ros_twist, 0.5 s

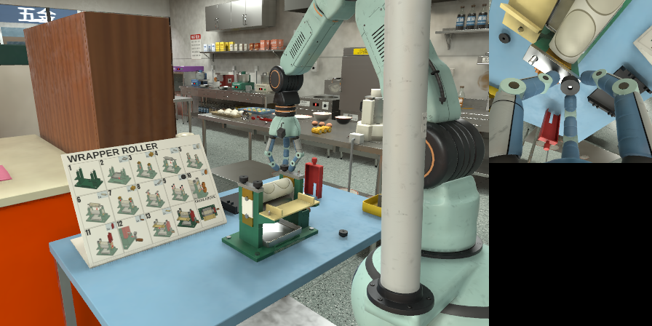R 442 -84 198, -1 0 -100, 99 13 -1, 32, tips 0 -24 147, 21 12 147, -20 12 147. Base. Camera -285 672 501, 74 -61 -27, -64 -77 0

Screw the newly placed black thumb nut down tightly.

twist: {linear: {x: 0.001, y: 0.001, z: 0.000}, angular: {x: 0.00, y: -0.01, z: 2.08}}
gripper: {position: 0.032}
thumb: {thumb_x: 0.000, thumb_y: 0.000, thumb_z: 0.000}
index: {index_x: 0.000, index_y: 0.000, index_z: 0.000}
middle: {middle_x: 0.000, middle_y: 0.000, middle_z: 0.000}
cmd_vel: {linear: {x: 0.000, y: 0.000}, angular: {z: 0.000}}
